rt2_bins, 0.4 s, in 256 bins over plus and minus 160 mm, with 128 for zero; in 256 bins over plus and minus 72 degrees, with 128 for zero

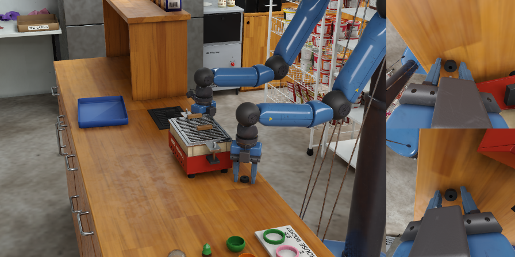R 585 -150 14, 0 0 -100, 87 50 0, 48. L 575 236 15, 0 0 -100, 87 -50 0, 45. Base. Camera 1186 1593 839, -28 -87 -40, -95 31 0

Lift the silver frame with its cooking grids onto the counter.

0 128 128 130 128 128 128 114 128 128 133 128 128 128 114 128 128 128
